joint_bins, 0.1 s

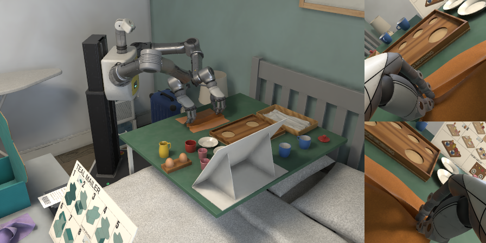R joints 115 73 -121 128 -114 79 -52, 497 -325 39, 3 -4 -100, 65 -76 5, 0, tips 18 47 133, 25 59 136, 6 58 134, -11 54 131. L joints 97 22 -92 91 63 -43 57, 648 -205 39, 3 -4 -100, -65 76 -5, 0, tips 18 -48 133, 25 -60 136, 6 -58 134, -12 -55 132. Torso joints 553. Base. Camera 607 -2114 978, -8 88 -47, 100 8 -1

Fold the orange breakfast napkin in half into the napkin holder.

129 129 128 128 129 128 127 0 128 128 128 128 128 128 128 128 128 128 127 128 129 128 128 128 129 128 128 0 128 128 128 128 129 128 128 128 128 128 128 128 128 128 128 128
